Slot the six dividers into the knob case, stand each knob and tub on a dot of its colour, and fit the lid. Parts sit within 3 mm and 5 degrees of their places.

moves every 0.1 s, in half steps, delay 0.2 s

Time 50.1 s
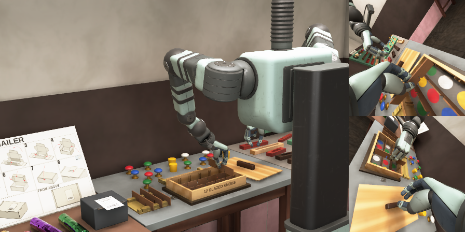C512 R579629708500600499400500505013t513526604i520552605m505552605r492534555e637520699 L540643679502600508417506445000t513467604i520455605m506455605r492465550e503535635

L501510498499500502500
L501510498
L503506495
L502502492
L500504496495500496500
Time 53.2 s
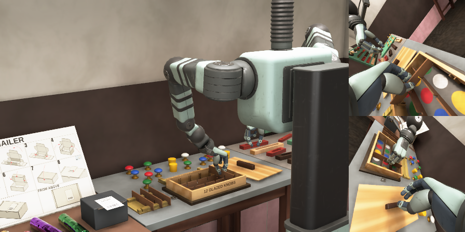C512 R579629708500600499400500505013t513526604i520552605m505552605r492534555e637520699 L540650679505600503417506445000t513467604i520455605m506455605r492464549e503542636

L501530498t503476489i497512495m498512493r500500499
L500522500
L501514498
L499508497t503476488r500499499
L499502497m497512493
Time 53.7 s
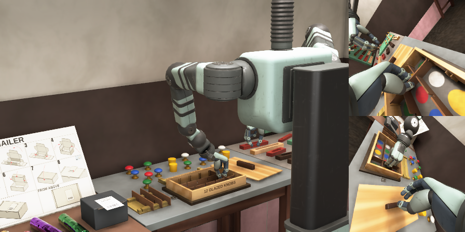C512 R579629708500600499400500505013t513526604i520552605m505552605r492534555e637520699 L540656679504600502417504444000t513466604i519456605m507457605r492464548e504548636

hold
hold
Lm500511494
Lt503482492i499509496m501509495
Lt501494498i500503499m501503499
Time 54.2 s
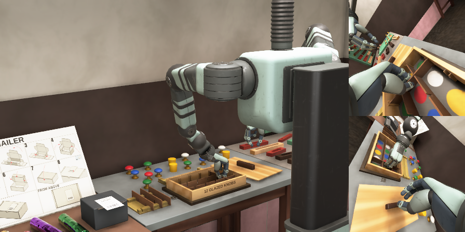C512 R579629708500600499400500505013t513526604i520552605m505552605r492534555e637520699 L541656679504600502417504444000t513466604i519456605m503456605r492463547e504548636

Lt500501500i500499500m499500500
Lm499499500
Li499499500
Lt500500499i499499500m500499500
Lt500502500i500497500m500497500
Lt500506500i500494500m500493500r500501502
